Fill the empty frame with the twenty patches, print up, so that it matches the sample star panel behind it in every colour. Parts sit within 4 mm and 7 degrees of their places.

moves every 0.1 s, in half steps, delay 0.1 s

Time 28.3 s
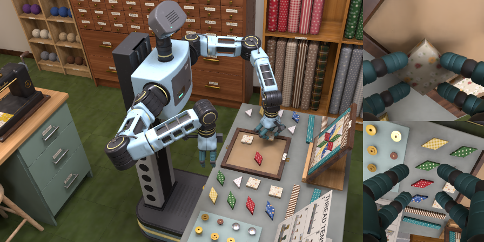C539 R500743489500600500513500599030t519477631i519523631m481523631r481477631e428710473 L574797568499600501408499461029t519523609i519478610m481478609r481523609e559720641

L515516482498502497500
hold
Lt500495497i500507496m500507496r500493496
L499500503t500496498i500506497m500506497r500494497
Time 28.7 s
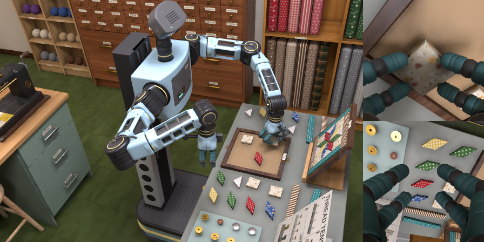C539 R500743490500600500513500599030t519477631i519523631m481523631r481477631e428710473 L576800563500600500407500463029t519523609i519478610m481478609r481523609e558723635

hold
hold
L499502503
L498506501
L498510501500498500500
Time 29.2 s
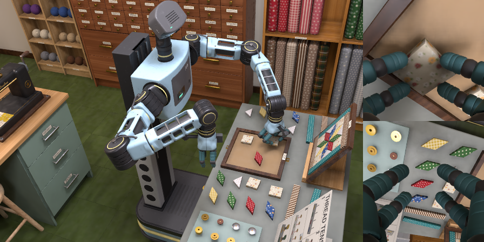C539 R500743489500600500513500599030t519477631i519523631m481523631r481477631e428710473 L576800563500600500407500463029t519523609i519478610m481478609r481523609e558723635

L498512501
L498514501
L499514503
L499512503
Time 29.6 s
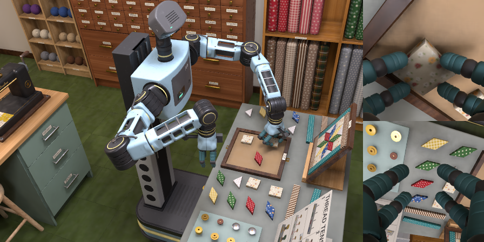C539 R500743489500600500513500599030t519477631i519523631m481523631r481477631e428710473 L576802563500600500408500462029t519523609i519478610m481478609r481523609e558724634

L499510503
L498510501
L498510501500498500500
L499510503
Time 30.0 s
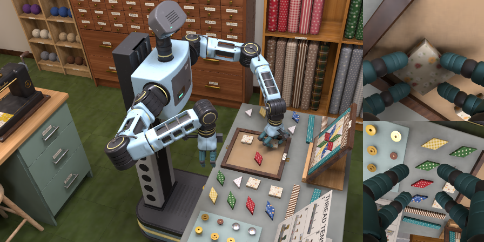C539 R500743489500600500513500599030t519477631i519523631m481523631r481477631e428710473 L576804563500600500408500462029t519523609i519478610m481478609r481523609e558725634

L499512503
hold
hold
hold
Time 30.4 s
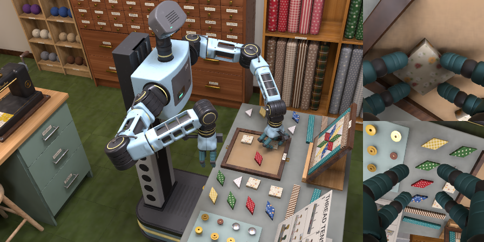C539 R500743489500600500513500599030t519477631i519523631m481523631r481477631e428710473 L576806563500600501408500461029t519523609i519478610m481478609r481523609e557726633

L499500503
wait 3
Li500505498m500505497r500495498
L498498501t500498499i500502499m500502499r500498499
L498496501t500501500i500499500m500499500r500501500
L498494501t500502500i500497500m500497500r500502500
L499482503t500503501m500497501r500503501
L500470504498502501500i500497501m500497501
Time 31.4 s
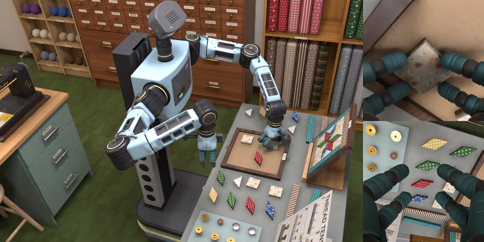C539 R500743489500600500513500599030t519477631i519523631m481523631r481477631e428710473 L576806563500600500408500461031t519524609i519476610m481477609r481524609e557726633

L510458513498510501500
L523452526500522500500i500499500
L548456548500540500500
L569468568500558500500
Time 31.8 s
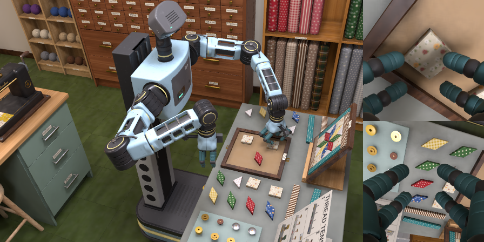C539 R500743489500600500513500599030t519477631i519523631m481523631r481477631e428710473 L579799565500600500405500468035t519526610i519474610m481475610r481526610e558723636

L585480579500570500500
L591490585500576500500
L590498583500574500500
L584506580500570500500
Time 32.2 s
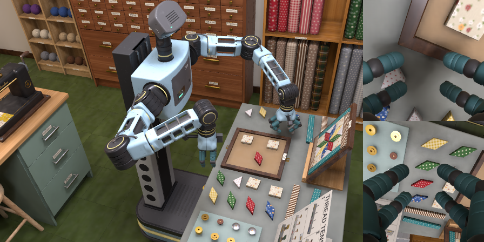C539 R500743490500600500513500599030t519477631i519523631m481523631r481477631e428710473 L593796578500600500400500507035t519526610i519474610m481474610r481526610e560721644

L566510563502556499500
L547514547502540499500
L524510525501522497500
L510506513
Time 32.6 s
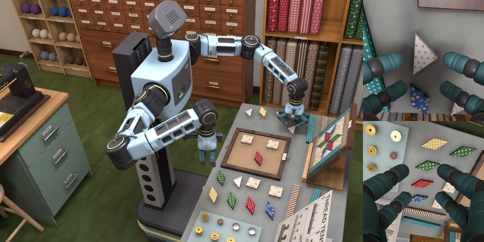C539 R500743490500600500513500599030t519477631i519523631m481523631r481477631e428710473 L604798588499600500407499537035t519526610i519474610m481474610r481526610e560722647

L501500506499504498500
hold
hold
hold
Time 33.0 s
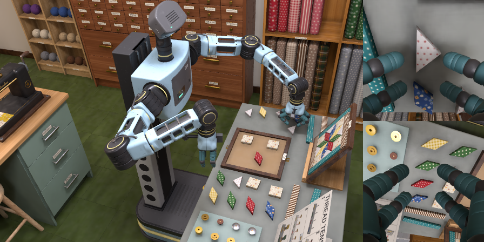C539 R500743490500600500513500599030t519477631i519523631m481523631r481477631e428710473 L605798589500600500408500540035t519526610i519474610m481474610r481526610e560723648

L498506501500502500500t500496499i500504499m500504499r500496499
L497514499
L497520499500504500500
L497522499500504500500t500498499i500501499m500502499r500499499
L498524501500504500500t500497498i500503498m500505498r500497498
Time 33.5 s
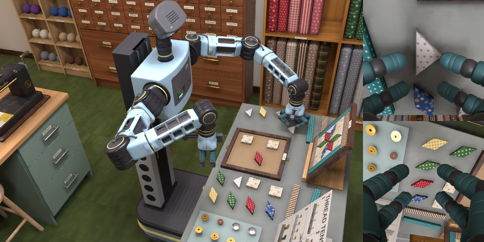C539 R500743490500600500513500599030t519477631i519523631m481523631r481477631e428710473 L605800588500600500409500541028t519522609i519477609m481478609r481523609e559724647

L498524501t500499500i500501500m500501500r500499500
L498524501
L498524501t500501501
L497524502
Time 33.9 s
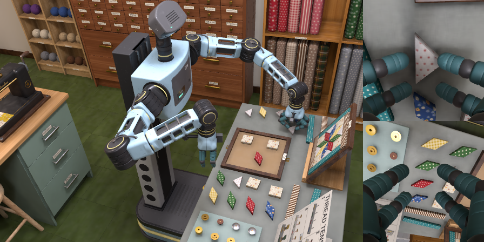C539 R500743490500600500513500599030t519477631i519523631m481523631r481477631e428710473 L605804588500600500409500542025t519520609i519479609m481480609r481521609e559726646

L497522502
L499514503
hold
hold
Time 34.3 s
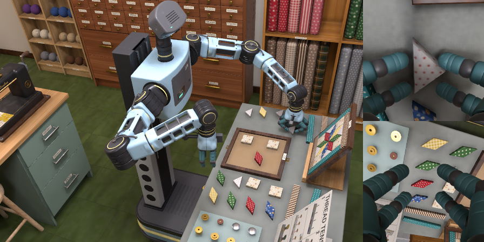C539 R500743490500600500513500599030t519477631i519523631m481523631r481477631e428710473 L604808588500600500409500542026t519521609i519479609m481479609r481521609e559728645

hold
Lt500495500i500505500m500505500r500495500
hold
Lt500495500i500505500m500505500r500495500
Lt500495500i500505500m500505500r500495500
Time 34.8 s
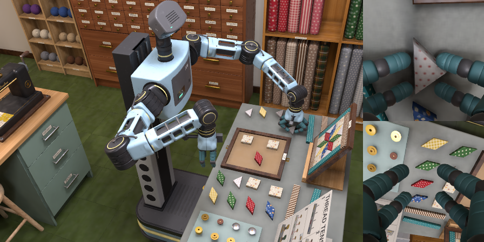C539 R500743490500600500513500599030t519477631i519523631m481523631r481477631e428710473 L604808588500600500409500542020t519518609i519482609m481482609r481519609e559728645

Lt500495500i500505500m500505500r500495500
Lt500495500i500505500m500505500r500495500
Lt500495500i500505500m500505500r500495500
Lt500499500i500501500m500501500r500499500
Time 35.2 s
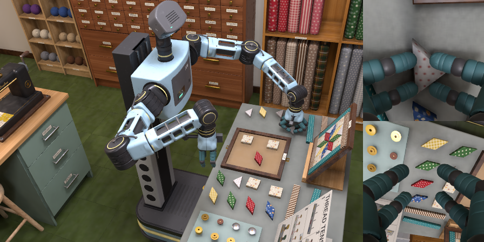C539 R500743490500600500513500599030t519477631i519523631m481523631r481477631e428710473 L604808588500600500409500542010t519513610i519486609m481487609r481513609e559728645

Lt500498497i500503497m500503497r500497497
Lt500496496i500506495m500506495r500495495
L498498501t500495496i500507495m500507495r500493495
L498484501t500496497i500506496m500506496r500494496
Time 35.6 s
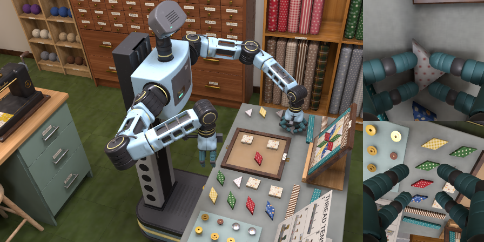C539 R500743489500600500513500599030t519477631i519523631m481523631r481477631e428710473 L604808588500600500409500542010t519513610i519487609m481487609r481513609e559728644

L497468499i500505497m500505497r500495497
L489450490
L478440476
L459444452
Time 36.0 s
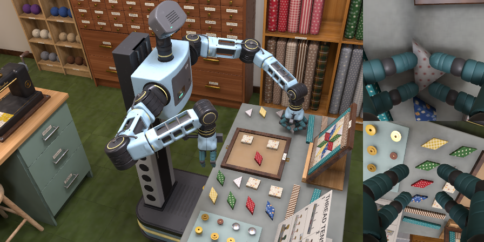C539 R500743490500600500513500599030t519477631i519523631m481523631r481477631e428710473 L604804587500600500409500542010t519513609i519487609m481487609r481513609e559726646

L443456429e502474464
L429474410500498500500
L420486399
L417494394500496500500
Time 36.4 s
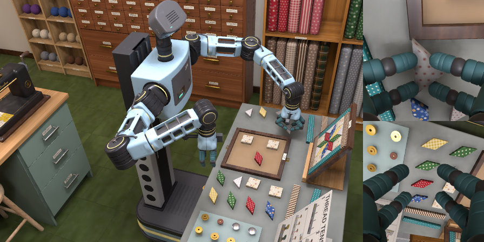C539 R500743490500600500513500599030t519477631i519523631m481523631r481477631e428710473 L596796577500600500409500542010t519513609i519487609m481487609r481513609e559721642

L416498392r500494496
L418504395
L422510402498498501500r500495497
L438516425
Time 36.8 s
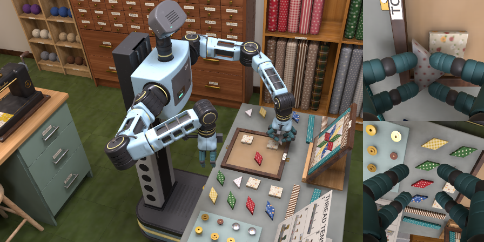C539 R500743489500600500513500599030t519477631i519523631m481523631r481477631e428710473 L582796559500600501409500540010t519513609i519487609m481487609r481513609e557722629

L457520449
L477516474m500506496r500494496
Lm500505497r500495497
hold
